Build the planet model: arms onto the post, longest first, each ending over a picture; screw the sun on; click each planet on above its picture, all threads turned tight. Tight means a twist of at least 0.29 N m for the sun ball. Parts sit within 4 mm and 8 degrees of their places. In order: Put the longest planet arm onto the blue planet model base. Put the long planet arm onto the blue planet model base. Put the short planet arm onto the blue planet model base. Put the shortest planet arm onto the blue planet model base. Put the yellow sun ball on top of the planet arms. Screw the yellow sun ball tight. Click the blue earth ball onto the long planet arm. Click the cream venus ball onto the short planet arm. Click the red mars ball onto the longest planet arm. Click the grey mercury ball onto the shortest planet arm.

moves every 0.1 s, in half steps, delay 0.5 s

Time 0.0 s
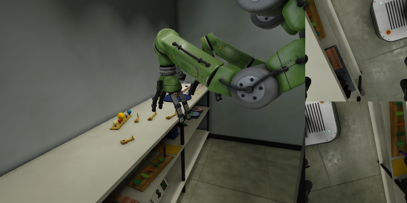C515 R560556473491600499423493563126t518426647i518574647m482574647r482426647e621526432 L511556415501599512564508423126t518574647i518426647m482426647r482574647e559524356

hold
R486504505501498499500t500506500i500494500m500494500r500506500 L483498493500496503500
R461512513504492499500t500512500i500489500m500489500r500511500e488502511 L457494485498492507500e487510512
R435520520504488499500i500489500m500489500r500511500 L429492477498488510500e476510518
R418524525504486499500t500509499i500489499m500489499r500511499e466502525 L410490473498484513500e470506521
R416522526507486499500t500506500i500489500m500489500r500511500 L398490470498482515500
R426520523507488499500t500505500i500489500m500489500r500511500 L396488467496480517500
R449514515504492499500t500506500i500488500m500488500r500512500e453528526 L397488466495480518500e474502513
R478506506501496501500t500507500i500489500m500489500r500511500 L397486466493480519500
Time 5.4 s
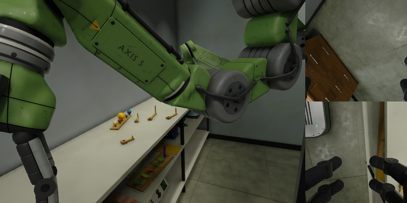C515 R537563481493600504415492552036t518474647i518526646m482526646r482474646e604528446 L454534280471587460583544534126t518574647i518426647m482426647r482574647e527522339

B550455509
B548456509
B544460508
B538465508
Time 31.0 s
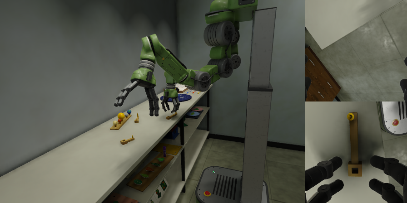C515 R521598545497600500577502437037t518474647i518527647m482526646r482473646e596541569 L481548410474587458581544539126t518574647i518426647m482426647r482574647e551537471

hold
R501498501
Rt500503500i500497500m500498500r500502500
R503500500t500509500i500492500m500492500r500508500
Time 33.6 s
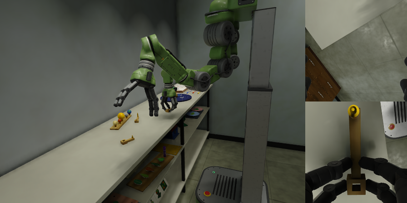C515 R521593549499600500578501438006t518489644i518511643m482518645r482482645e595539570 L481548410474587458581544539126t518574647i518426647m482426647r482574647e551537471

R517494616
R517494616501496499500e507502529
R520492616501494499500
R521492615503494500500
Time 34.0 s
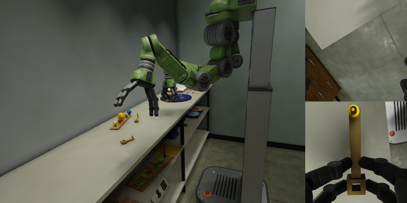C515 R523581570499600500580500440006t518489644i518511643m482518645r482482645e600534578 L481548410474587458581544539126t518574647i518426647m482426647r482574647e551537471

R526490613501496501500
R529494614500496500500e501500531
R530492612501496499500e495500534 Le501496501
R530492612503494500500e492496536
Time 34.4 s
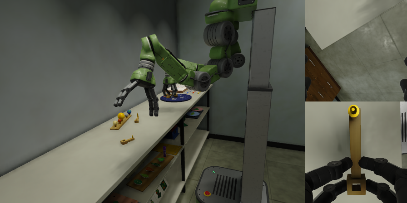C515 R527580593500600499582500443006t518489644i518511643m482518645r482482645e602534584 L481549410474587458581544539126t518574647i518426647m482426647r482574647e551538471

R529492611503494500500e492488539
R530494612e488486543
R529492614503496500500e487482546 Le500502500
R530492612501496501500
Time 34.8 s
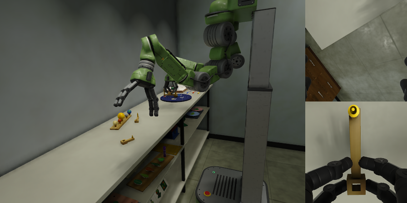C515 R532579617500600499584500445006t518489644i518511643m482518645r482482645e602533591 L481548410474587458581544539126t518574647i518426647m482426647r482574647e551537471

R529492611500494500500
R529492611
R530492612503496500500
R530494609503496500500
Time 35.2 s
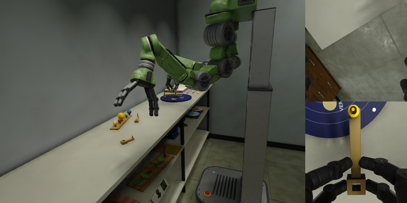C515 R537577640500600500586500448006t518489644i518511643m482518645r482482645e600530599 L481548410474587458581544539126t518574647i518426647m482426647r482574647e551537471

R526496602503494500500
R522500585
R517504565501498501500
R511504536
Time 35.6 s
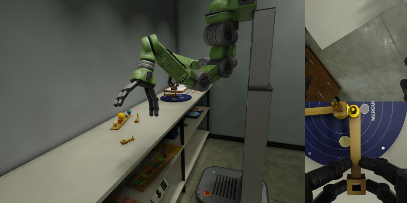C515 R543576663500600499587499451006t518489644i518511643m482518645r482482645e597526611 L481548410474587458581544539126t518574647i518426647m482426647r482574647e551537471

hold
hold
R500498497503500500500
hold
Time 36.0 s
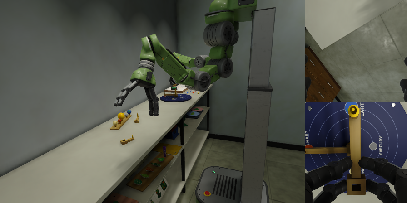C515 R548576682500600499589499454006t518489644i518511643m482518645r482482645e595522623 L481548410474587458581544539126t518574647i518426647m482426647r482574647e551537471

R501502499
R501516499
R501530499500498500500
R501536499
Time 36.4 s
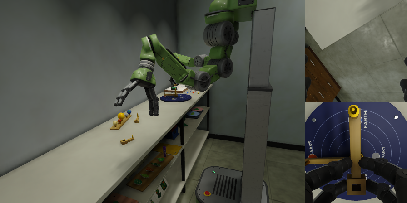C515 R549576685500600500589500454006t518489644i518511643m482518645r482482645e595522624 L481548410474587458581544539126t518574647i518426647m482426647r482574647e551537471

R501532499
R501536499
R503540500
R501546499
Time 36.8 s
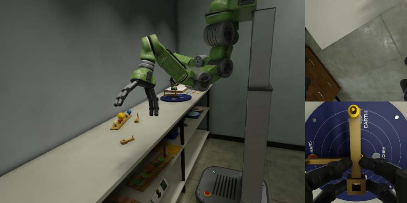C515 R549579685500600500589500454006t518489644i518511643m482518645r482482645e595524623 L481548410474587458581544539126t518574647i518426647m482426647r482574647e551537471

R503546500
R501538499
R503526500
R501512499
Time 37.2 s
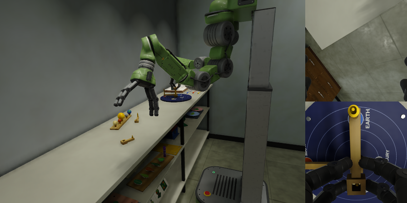C515 R549586685500600500589500455006t518489644i518511643m482518645r482482645e595527623 L481548410474587458581544539126t518574647i518426647m482426647r482574647e551537471

hold
hold
hold
R501498501t500518491i500473486m500466482r500534482
